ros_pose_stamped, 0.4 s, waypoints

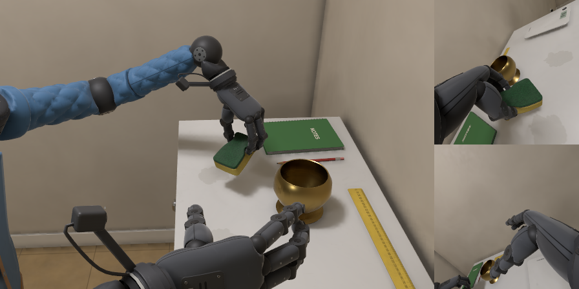R 560 -125 318, 31 92 -23, 95 -29 12, 96, tips 17 -13 122, 29 106 124, 6 107 125, -18 107 121. L 611 352 106, 6 -2 -100, -74 67 -6, 39, tips 17 -15 124, 26 -71 125, 6 -70 126, -13 -40 65. Camera 508 -512 671, 4 84 -55, 100 -5 0
right_pose: {position: {x: 0.5599, y: -0.1254, z: 0.3179}, orientation: {x: -0.606, y: -0.496, z: -0.526, w: 0.332}}
right_gripper: {position: 0.0960}
right_thumb: {thumb_x: 0.0168, thumb_y: -0.0127, thumb_z: 0.1219}
right_index: {index_x: 0.0291, index_y: 0.1059, index_z: 0.1235}
right_middle: {middle_x: 0.0056, middle_y: 0.1070, middle_z: 0.1246}
right_ring: {ring_x: -0.0180, ring_y: 0.1068, ring_z: 0.1211}
left_pose: {position: {x: 0.6111, y: 0.3522, z: 0.1064}, orientation: {x: -0.406, y: 0.913, z: -0.023, w: 0.022}}
left_gripper: {position: 0.0391}
left_thumb: {thumb_x: 0.0166, thumb_y: -0.0152, thumb_z: 0.1241}
left_index: {index_x: 0.0257, index_y: -0.0711, index_z: 0.1248}
left_middle: {middle_x: 0.0056, middle_y: -0.0704, middle_z: 0.1256}
left_ring: {ring_x: -0.0131, ring_y: -0.0404, ring_z: 0.0653}

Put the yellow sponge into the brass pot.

right_pose: {position: {x: 0.5598, y: -0.1259, z: 0.3178}, orientation: {x: -0.606, y: -0.496, z: -0.526, w: 0.332}}
left_pose: {position: {x: 0.6820, y: 0.3063, z: 0.1885}, orientation: {x: -0.371, y: 0.899, z: 0.068, w: 0.224}}
left_gripper: {position: 0.0236}
left_thumb: {thumb_x: 0.0165, thumb_y: -0.0239, thumb_z: 0.1240}
left_index: {index_x: 0.0256, index_y: -0.0669, index_z: 0.1247}
left_middle: {middle_x: 0.0056, middle_y: -0.0668, middle_z: 0.1247}
left_ring: {ring_x: -0.0132, ring_y: -0.0404, ring_z: 0.0648}
